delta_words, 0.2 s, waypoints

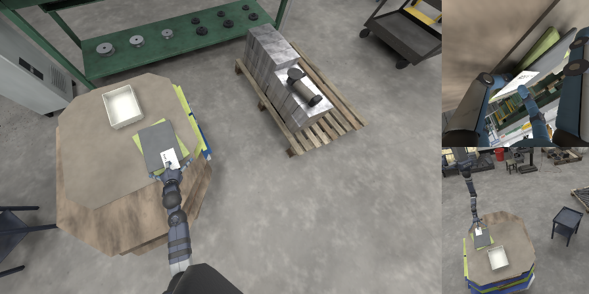R -264 771 188, -30 66 69, -26 -75 60, 17, tips 0 -17 147, 112 0 132, 0 17 147, -112 0 132. Base. Camera 1285, 0 93 36, 100 0 0

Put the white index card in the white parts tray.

R right 0 close 10t500505500i503500497m500494500r497500497 B500500500
